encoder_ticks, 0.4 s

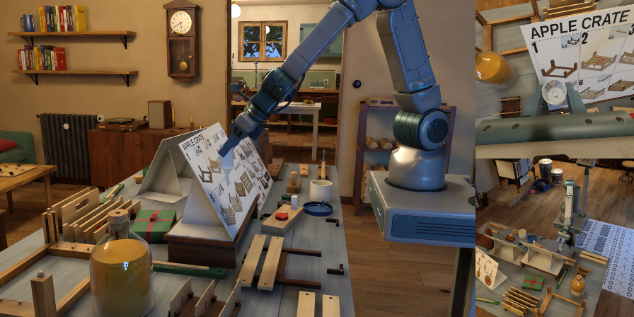R joints -31 17 -8 120 115 -18 -91, 588 149 337, 62 -8 -78, -12 -99 1, 35. Torso joints 603. Camera 344 1156 563, 20 -95 -23, -98 -21 0
1694,2242,1953,3418,3357,1839,1012,35,603

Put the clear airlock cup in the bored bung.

1800,2335,2123,3245,3484,1824,763,25,603
